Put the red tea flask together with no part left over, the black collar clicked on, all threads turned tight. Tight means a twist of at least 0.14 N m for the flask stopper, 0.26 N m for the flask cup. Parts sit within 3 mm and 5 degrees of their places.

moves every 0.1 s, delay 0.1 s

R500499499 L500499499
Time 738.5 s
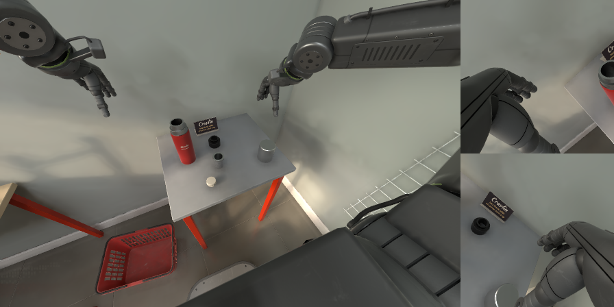C548 R530563363500600500465500594080t513490603i518589604m503590605r489590602l476588586e599507297 L425549343500600500535500406081t513510603i518411604m503410605r489410602l476412586e395507255

R500497499 L500497499
R500490499e499490501 L500490498e500491501
R500480498e499481501 L500481498e500482501
R500472498e499473501 L500473498e500474501
R500471498e499472501 L500471498e500473501
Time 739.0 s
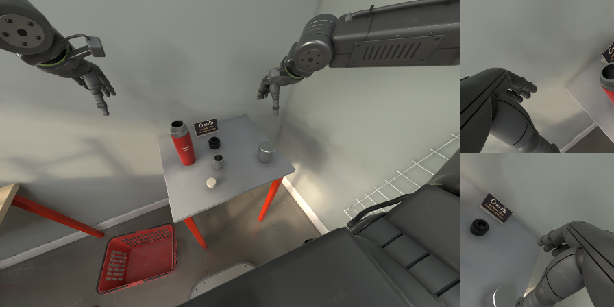C548 R530563363500600500465500594080t513490603i518589604m503590605r489590602l476588586e599508297 L425548343500600500535500406081t513510603i518411604m503410605r489410602l476412586e395508254

R500474498e499473502 L500474499e500474501
R500481499e498479502 L500481499e500480501
hold
hold
hold
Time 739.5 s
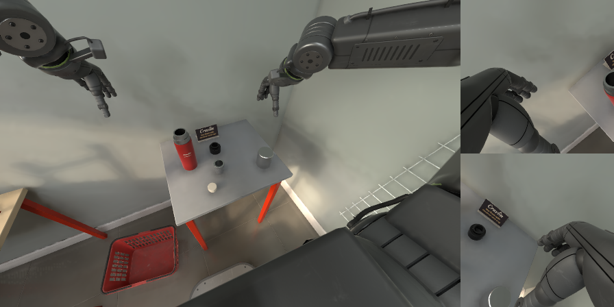C548 R530564363500600500465500594080t513490603i518589604m503590605r489590602l476588586e599507297 L425549343500600500535500406081t513510603i518411604m503410605r489410602l476412586e395507255

hold
B503500502
B511499507
B524499515
B536498523
B544498528
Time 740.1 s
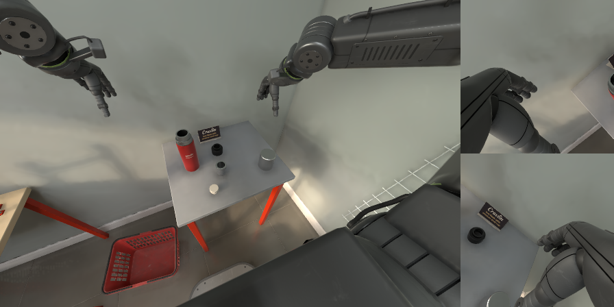C548 R530563364500600500465500594080t513490603i518589604m503590605r489590602l476588586e598507300 L424548344500600501535501406081t513510603i518411604m503410605r489410602l476412586e394507257

R497502504 B546498529
B543499528
B536499523
B525499516
B512499508
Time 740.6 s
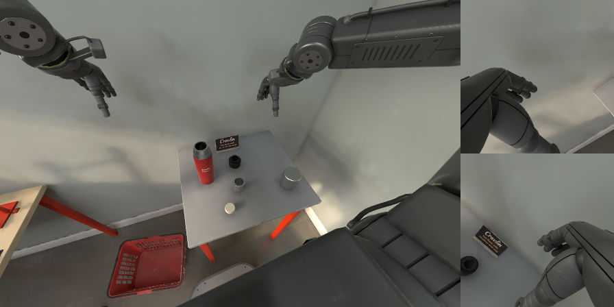C549 R530564363500600499465501594080t513490603i518589604m503590605r489590602l476588586e600507295 L425549343500600499535499406081t513510603i518411604m503410605r489410602l476412586e395506253

hold
hold
hold
hold
hold
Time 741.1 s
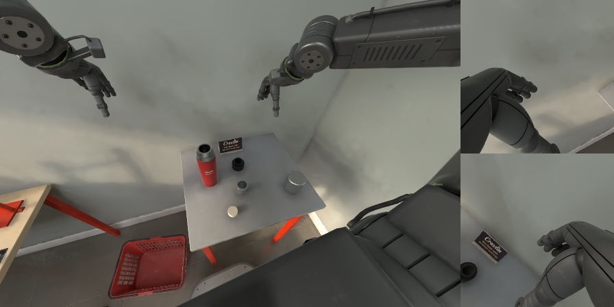C548 R530563363500600500465500594080t513490603i518589604m503590605r489590602l476588586e599507298 L425548343500600500535500406081t513510603i518411604m503410605r489410602l476412586e394507255

hold
hold
hold
hold
hold
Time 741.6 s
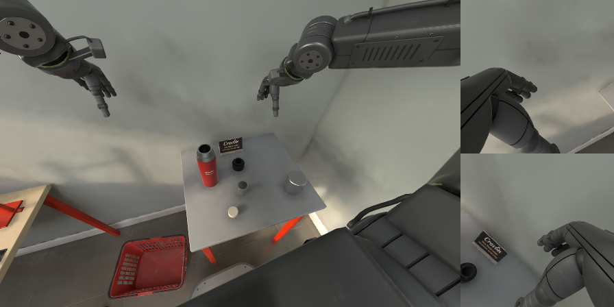C548 R530563363500600500465500594080t513490603i518589604m503590605r489590602l476588586e599507297 L425549343500600500535500406081t513510603i518411604m503410605r489410602l476412586e395507255

hold
hold
Rr500496501
Ri501500500m501500500r500476499l501487505
Ri502500500r501449481l504461502
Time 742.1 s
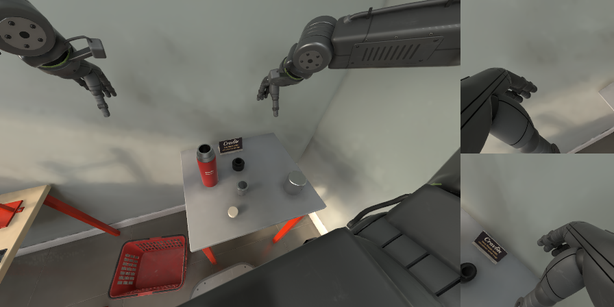C548 R530563363500600500465500594080t513490603i518589604m503590605r489589602l476588586e599507297 L425549343500600500535500406081t513510603i518411604m503410605r489410602l476412586e395507255

Rm502500500r502449459l506446482
Rr503469456l505458462
Rr502492470l503482463
hold
Rr500500496l500501495
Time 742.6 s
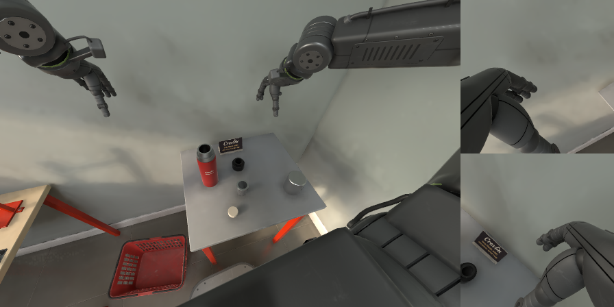C548 R530563363500600500465500594080t513490603i520589604m505590605r492534559l482531557e599507297 L425549343500600500535500406081t513510603i518411604m503410605r489410602l476412586e395507255

Rl500500498
R504500499500501500500
R512503501500504500500
R523506503500507500500e509506494
R533510505501510500500e514510491
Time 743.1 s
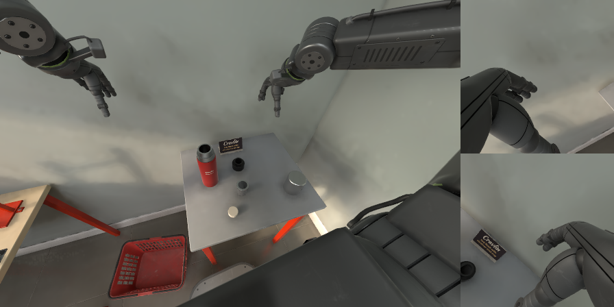C548 R532564364500600499467501595080t513489603i520589604m505590605r492534555l482532551e600508297 L425549343500600500535500406081t513510603i518411604m503410605r489410602l476412586e395507255

R543516504500513501500e519514487
R550522503500515501500e523520485
R554530500499517501500e525526484
R554539497498517502500e525532485
R549548493496517503500e524538487
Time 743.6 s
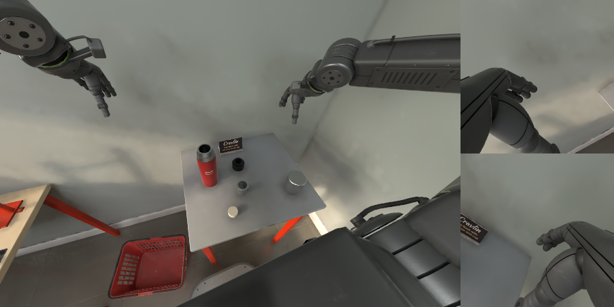C548 R551573365498600499487501599080t513489603i520589604m505590605r492534555l482532551e608515291 L425549343500600500535500406081t513510603i518411604m503410605r489410602l476412586e395507255

R539557489495516504500e522544490
R526564485494514504500e519552495
R510569481493510504500e514557501
R492571479493506504500e508561508
R474570477494502503500e501559515
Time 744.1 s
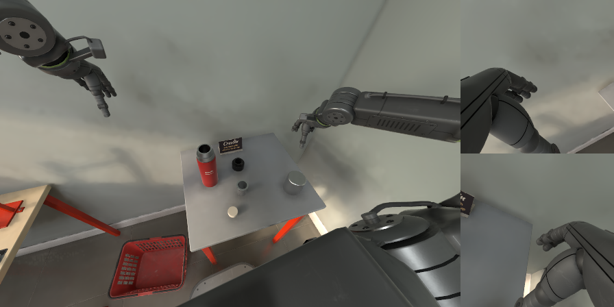C548 R564599360490599492507509599080t513489603i520589604m505590605r492534555l482532551e618534286 L425549343500600500535500406081t513510603i518411604m503410605r489410602l476412586e395507255

R458565476495498503500e494559521
R447557475496494502500e487553527
R440549475498491501500e480547531
R436539475501488500500e474535536
R436532474503486499500e471526538
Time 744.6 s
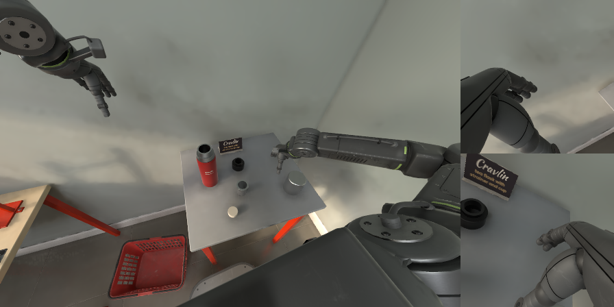C548 R545624351487598485501515599080t513489603i520589604m505590605r492534555l482532551e615557295 L425549343500600500535500406081t513510603i518411604m503410605r489410602l476412586e395507255

R441524475504485498500e469517538
R448518476506484497500e467511536
R456513479507485496500e470504533
R464509481507486496500e471498530
R472506484507487496500e473497525
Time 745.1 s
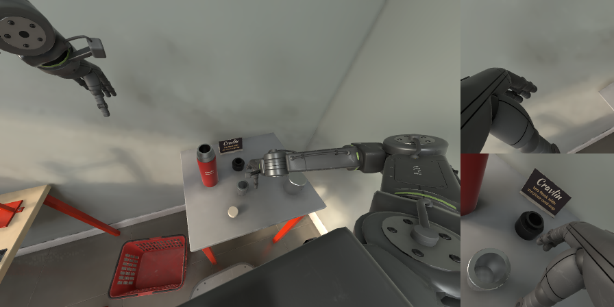C548 R522634341494599491480508598080t513489603i520589604m505590605r492534555l482532551e603565310 L425549343500600500535500406081t513510603i518411604m503410605r489410602l476412586e395507255

R479504488507489496500e478494521
R486503491506491497500e482493516
R491501493505493497500e487493512
R494500495e491495508
R497500497
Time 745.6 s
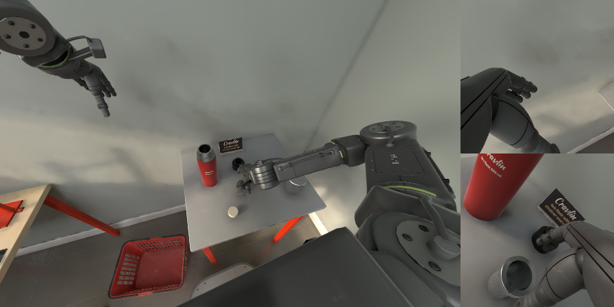C548 R515636338500600499466500594080t513489603i520589604m505590605r492534555l482532551e594563319 L425549343500600500535500406081t513510603i518411604m503410605r489410602l476412586e395507255

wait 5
R500499498
hold
hold
hold
R500504498t500502501i500495501m500498500
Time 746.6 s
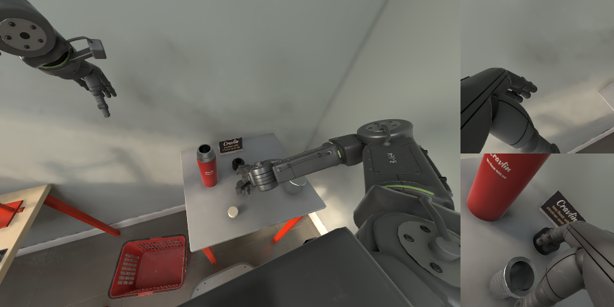C548 R514636337500600500465500594080t513489603i520589604m505590605r492534555l482532551e593563320 L425549343500600500535500406081t513510603i518411604m503410605r489410602l476412586e395507255

R500509498t500507501i500492501m500492500
R500512498t500511501m500488500
R500512499t500507501i500495500
R500510499t500505500i500495500m500495500
R500507499i500499500m500499500l501500499
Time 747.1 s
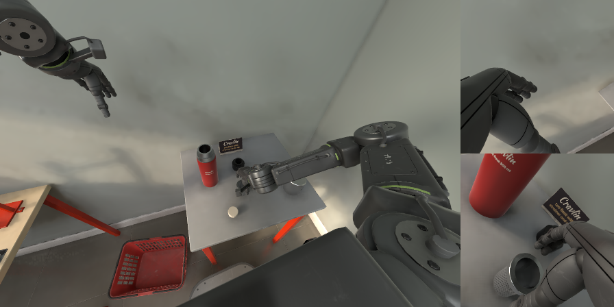C548 R514639337500600500466500594068t513499605i520581605m505579605r492534555l482532551e592564320 L425549343500600500535500406081t513510603i518411604m503410605r489410602l476412586e395507255

R500504499t500507501i500497501m500498500r500500499l501500498
Rt499500500i501500500m500499500r500500501l500500499
Rt500504500i500497500m500497500r500501500
Rt500499499i500500499m500499500r500500501l500500501
Rt500501500i500501500m500499500
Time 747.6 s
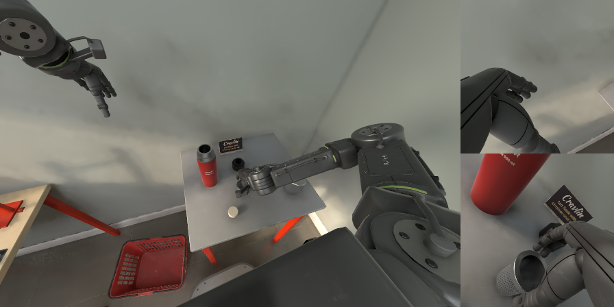C548 R514641337500600500465500594060t513504605i520576605m505576605r492534555l482532550e591566320 L425549343500600500535500406081t513510603i518411604m503410605r489410602l476412586e395507255

Rt500498500i500501500m500501500
Rt500505500i500494500m500494500 L501507497502502496500
Rt500511500i500488500m500489500 L504522495505506488500
Ri500489500m500488500 L507537493508509480500
Rt500511500i500489500m500490500 L508546491510511474500
Rt500502500i499500500m500500499 L509551491510510471500
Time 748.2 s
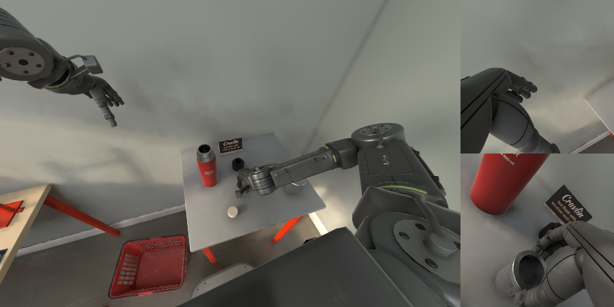C548 R514641337500600500465500594047t513508605i520569606m505568606r492534556l482532550e591566320 L427557342515599505528501404081t513510603i518411604m503410605r489410602l476412586e390512252

Rt500507500i500499500m500499499r500500498l500501498 L510553491509509469500e472549481
R501494499t501513498i499498499m500497498l501500498 L512554492508507469500e478548485
R501483500i500496500m500495499r500500497 L513554492508505469500e483547488
R499466500t501512499i499493500m500493499l501500498 L515554493508503469500e487547492
R496447501i500492500m500492499r500500498 L515554494507500469500e491547496
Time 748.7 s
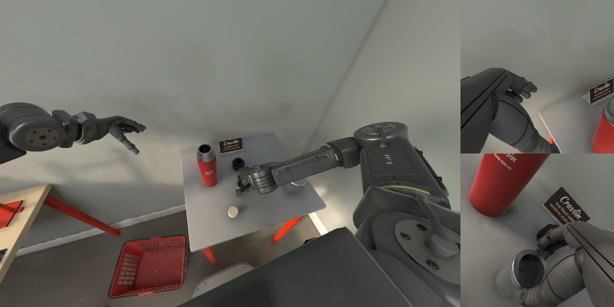C548 R514638337500600500466500594046t513510604i520570605m505569605r492534554l483533548e592565320 L433579340556582513518503402081t513510603i518411604m503410605r489410602l476412586e378532245

R494437501t500511499r500500498l500500498 L516551495506497470500e495543500
R491436503t500513499r500500498l500500498 L515547496506495473500e498541503
R489440503 L517542497505494475500
R488446504i499494499m500494499r500500498l500500498 L518537497505493478500e503574491
R486452505e489469508 L517533498505492480500e509590482
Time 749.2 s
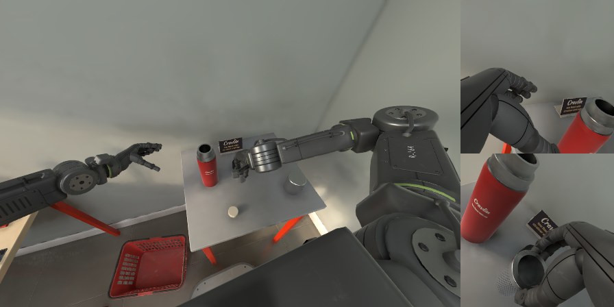C548 R511613339500600500466500594046t513509605i520568606m505567605r492533551l482533546e594554320 L441598339583551521523503403081t513510603i518411604m503410605r489410602l476412586e376550245

R485457505e486463508 L513531498505491482500e515593475
R483457505r500501498l500501499e482456508 L512531499505489482500e525588475
R478452508e477450507 L518533501507488480500
R473447511e471441504 L524536503508486477500
R464444515e463439502 L530537507508485477500
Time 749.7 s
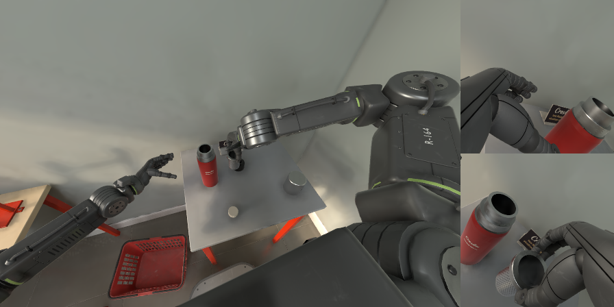C548 R503594342500600500465500594046t513509605i520568605m505568605r492534548l482534544e588538323 L449611340591524535535503407081t513510603i518411604m503410605r489410602l476412586e383586238

R457445518r499501499l500501499e456444501 L535535510507485479500
R448456521e447455503 L536526513505489486500
R443473523e442471507 L534516514
R452500519e450491510 L524507511
R468523512e465507511
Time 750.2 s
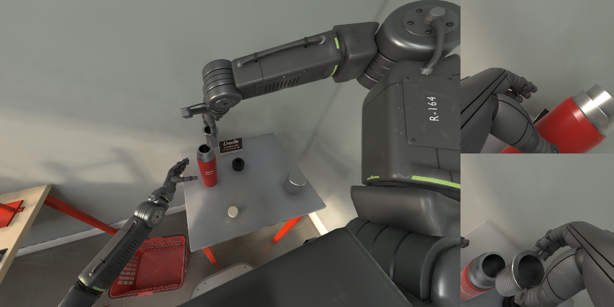C548 R483576351501600499466501594046t513509605i520568605m505568605r491535547l482535543e568517325 L463622345587500550550500413081t513510603i518411604m503410605r489410602l476412586e409615233

R485527505r500501499
hold
hold
hold
hold
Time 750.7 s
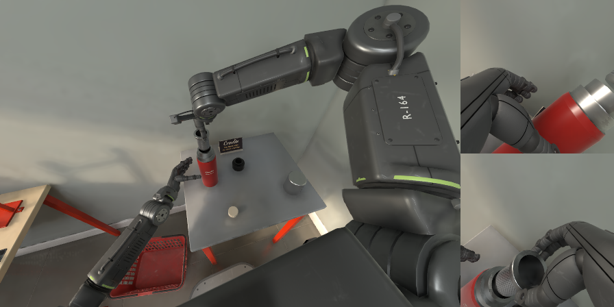C548 R477583353500600500465500594046t513509605i520568605m505568605r491536547l482535543e559518327 L465622346587500550550500413081t513510603i518411604m503410605r489410602l476412586e413617234

R500500500
R501501500500500501500
R502501500501500502500
R503504499
R502510499
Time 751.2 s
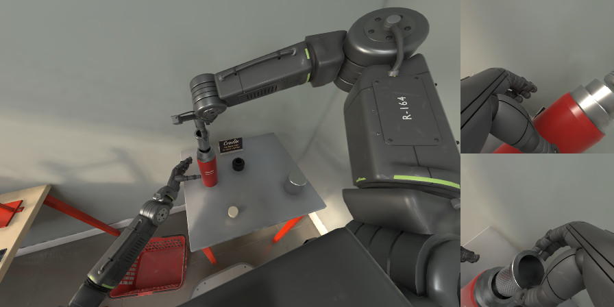C548 R478583353499600500466499594046t513509605i520568605m505568605r491536547l482535543e560519328 L465622346587500550550500413081t513510603i518411604m503410605r489410602l476412586e413617234

R501518499500500501500
R500527499
R500531499
R501532499e493515507
R501527499
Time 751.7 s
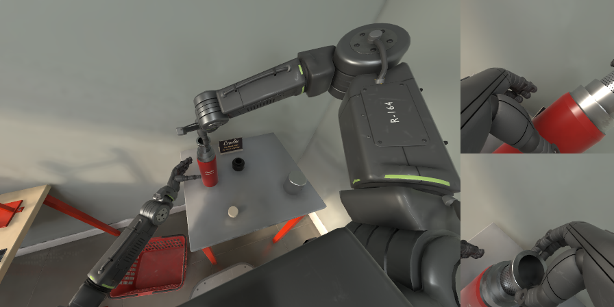C548 R478593353498600500466499594046t513509605i520568605m505568605r491536547l482535543e560523330 L465622346587501550550500413081t513510603i518411604m503410605r489410602l476412586e413617234

R500520498
R500514498
hold
hold
hold
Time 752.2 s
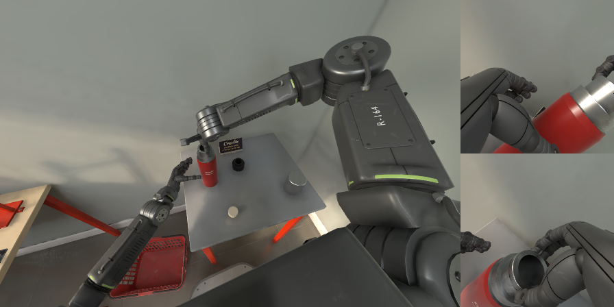C548 R478600353498600500466499594046t513509605i520568605m505568605r491536547l482535543e558528331 L465622346587501550550500413081t513510603i518411604m503410605r489410602l476412586e413617234

Rt501510499i499495500m500495499
Rt500504500i500498500m500498500
Rt500499500i500501500m500501500
R501499499i500501500m500501500
R501491499t500498500i500502500m500502500
R502481500t500498500i500502500m500502500
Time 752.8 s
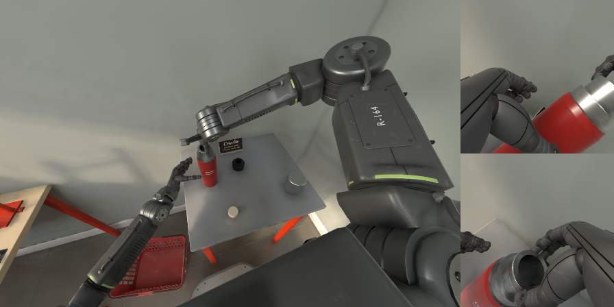C548 R478600353498600500466499594049t513508605i520570605m505569605r491536547l482535543e558528331 L464622346587501550550500413081t513510603i518411604m503410605r489410602l476412586e413617234

R511474506t500495500i500505500m500506500r500500501l500500501
R522477512t500495500i500505500m500506500r500500503l500500502
R535500520500499499500i500504500m500505500r500499503l500499503e531503494
R544526526r500498506l501498505e534515496
R547547528r500499503l500499503
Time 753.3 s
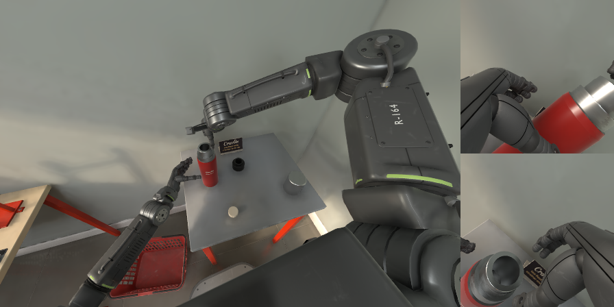C548 R484593357498600500465499594060t513503605i520575605m505575605r491535549l481535545e565525329 L465622346587500550550500413081t513510603i518411604m503410605r489410602l476412586e413617234

R546556527r500500503e533540499
R543561525500500499500r500500502l500500501e528544499
R540564522r500499502e521545499
R536568519r500500502l501500501e515548499
R530569516l501500501
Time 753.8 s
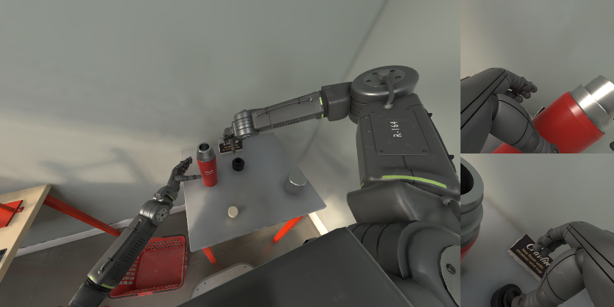C548 R502616368499600500465500594061t512502605i520576605m505576605r491534554l482533548e578540328 L464622346587501550550500413081t513510603i518411604m503410605r489410602l476412586e413617234

R521565511r500500501
R513556506l500500501
R505536502
R501518500
hold
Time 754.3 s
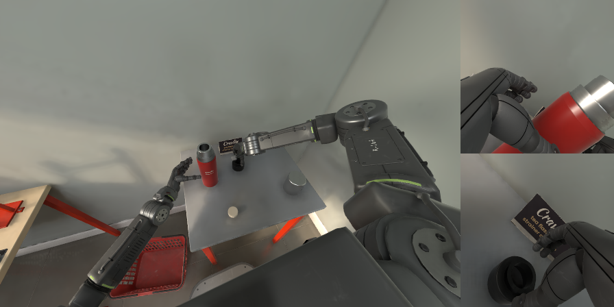C548 R511642373499600499465500594061t512502605i520576605m505576605r492534555l482533549e579557328 L464622346587501550550500413081t513510603i518411604m503410605r489410602l476412586e413617234

hold
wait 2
R500499499500500499500
R500501499
R500505499t500505500i500498500m500497500r500500499
R499507499t500501500m500498500r501500500
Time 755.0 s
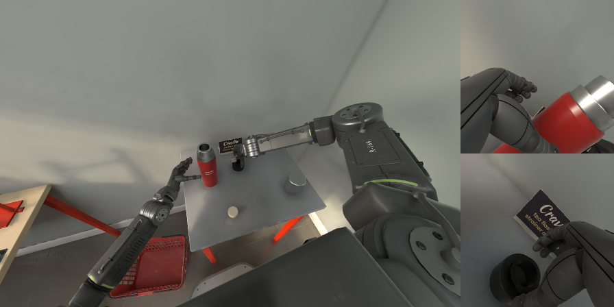C548 R511644373500600500465500594061t512502605i520576605m505576605r492534555l482533550e579558328 L464622346587501550550500413081t513510603i518411604m503410605r489410602l476412586e413617234

R499507499t500502500i500499500r501500500
R500505499t500506500i500496500m500496500r500500499l501500499
R500503499t500501500i500499500m500499500r499500500l500499500
Rt500506500i500497500m500497500r499500499
Rt500498500i500501500m500501500r500500501l500500501
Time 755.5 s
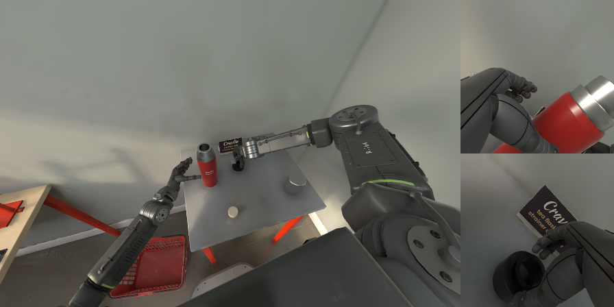C548 R511647373500600500465500594052t513508605i520572605m505572605r492534555l482533549e578559328 L464622346587501550550500413081t513510603i518411604m503410605r489410602l476412586e413617234

hold
hold
Rt500505500i500494500m500494500
Rt500510500i500489500m500488500
Rt500511500i500489500m500488500
Rt500510500i500489500
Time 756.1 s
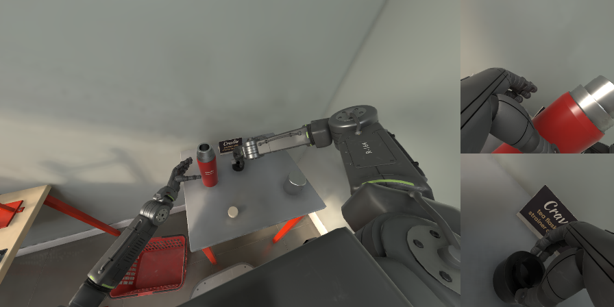C548 R511647373500600500465500594041t513512605i520566606m505565606r492534556l482533550e578560329 L464622346587501550550500413081t513510603i518411604m503410605r489410602l476412586e413617234

Rt500500499i500499499m500499499
R500498499t501506499i499498499m500498499r500500499l500500499
R500489498t501511498i499497499m500496498r500500497l500500498e500493501
R500476498t501513498i499495499m500495498e504485500
R499456498t501513498i499493499m500493498l501500498e510474498
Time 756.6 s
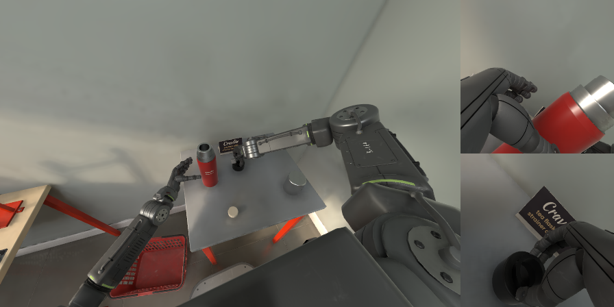C548 R511645373500600500465500594038t513513604i520564605m505564605r492534554l482533549e578559328 L464622346587501550550500413081t513510603i518411604m503410605r489410602l476412586e413617234

R498440498r500500498l501500498e512467496 L501499499e499500501
R495429496r500500498e512463495 L506499501e505502504
R493425494500500500500r500500498l500500498e510462493 L511499505e511505507
R490424492e508463493 L515499507
R486425490r500500498l500500498e503465494 L516499508
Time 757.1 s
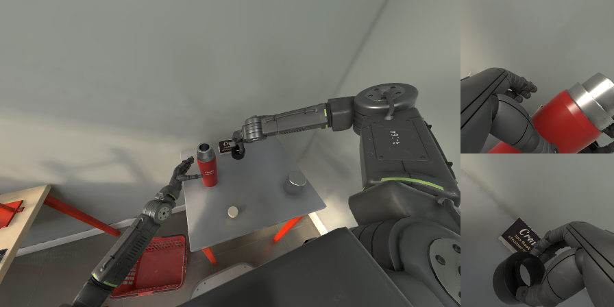C548 R510619373500600500465499594038t513513604i520564605m505563605r492534551l482533546e583546327 L467622347587500550550500413081t513510603i518411604m503410605r489410602l476412586e415617235

R480427487e497466496 L516499508
R474430483e488467499 L516499508
R465436477t500512498m500494499r500501498l500501499e479467502 L514498507
R456445472e469469505 L512499506
R447462466e457474509 L509499505
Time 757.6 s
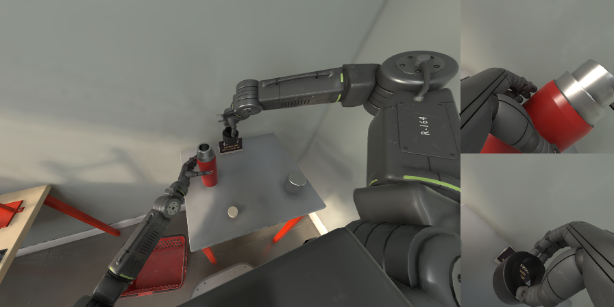C548 R499590366500600500465500594038t513513604i520564605m505563605r492534549l482534544e581531325 L473622351587501550550500413081t513510603i518411604m503410605r489410602l476412586e422620238

R443480463e449481511 L508499504
R449501467t500513498r499501499l500501499e451491511 L505499502
R460514474
R476515484
L501499499
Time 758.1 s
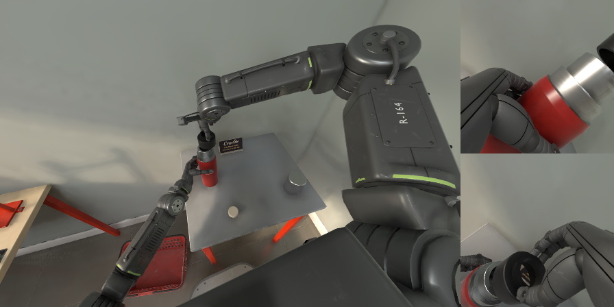C548 R479585354500600500465500594038t512513604i520564605m505563605r491535547l482535543e563524329 L476622352587500550550500413081t513510603i518411604m503410605r489410602l476412586e426621240

hold
hold
hold
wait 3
L500498498
hold
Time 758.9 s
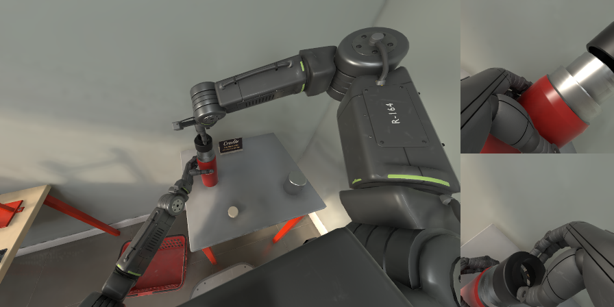C548 R477587353500600500465500594038t512513604i520564605m505563605r491535547l482535543e560525330 L476622352587501550550500413081t513510603i518411604m503410605r489410602l476412586e426621240

hold
Rt502513498r500501500
hold
hold
R500500499
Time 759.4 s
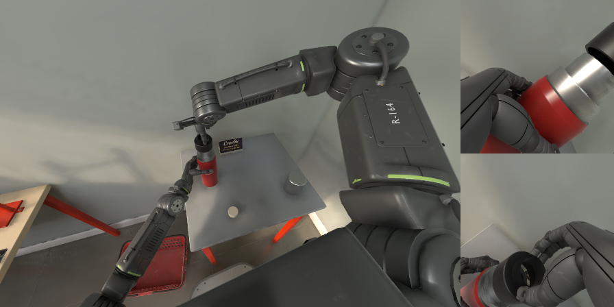C548 R477587353500600500465500594038t513513604i520564605m505563605r491536547l482535543e560525330 L476622352587501550550500413081t513510603i518411604m503410605r489410602l476412586e426621240

R500501500
R500503500
R500504500
R500505499
R500506499
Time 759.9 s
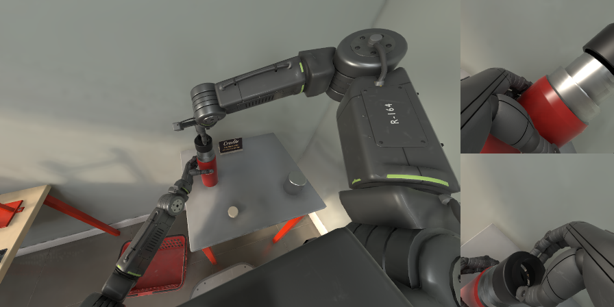C548 R477588353500600500465500594038t513513604i520564605m505563605r491536547l482535543e560525330 L476622352587501550550500413081t513510603i518411604m503410605r489410602l476412586e426621240

R500506499
R500506499
R500506499
R500506498
R500506498
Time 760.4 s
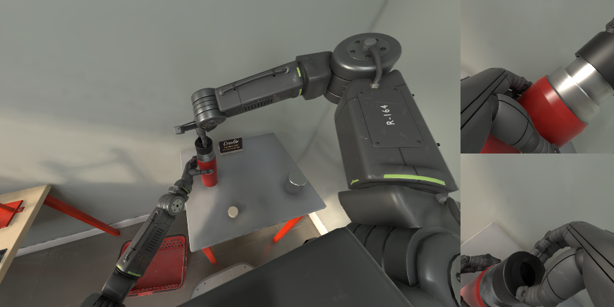C548 R477591353500600500465500594038t513513604i520564605m505563605r491536547l482535543e559527331 L476622352587501550550500413081t513510603i518411604m503410605r489410602l476412586e426621240

R500505498
R500505499
R500506499
R500506499
R500506499t500513498
